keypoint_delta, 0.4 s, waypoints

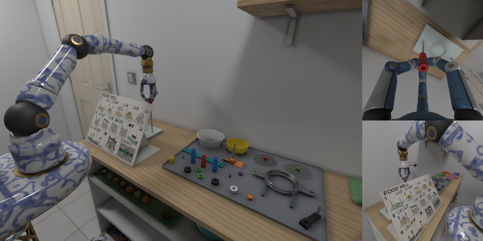R -179 271 987, 1 100 0, -82 1 57, 15, tips 0 -15 145, 14 8 146, -14 8 145. Base. Camera 504, 0 38 92, 100 0 0

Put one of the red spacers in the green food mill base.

R500507499488499509513499492t500511495i485492492m514493493 B500500500
